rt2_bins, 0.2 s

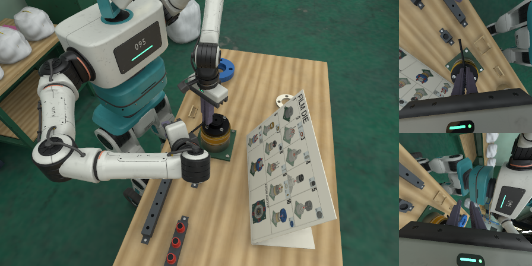R 369 -151 233, -75 43 -50, -44 25 87, 26. L 412 -1 165, 0 0 -100, -98 17 0, 5. Base. Camera 734 -472 824, -37 49 -79, 81 58 -3

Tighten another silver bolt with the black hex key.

0 128 128 128 128 128 128 204 128 127 126 128 129 128 255 128 128 128
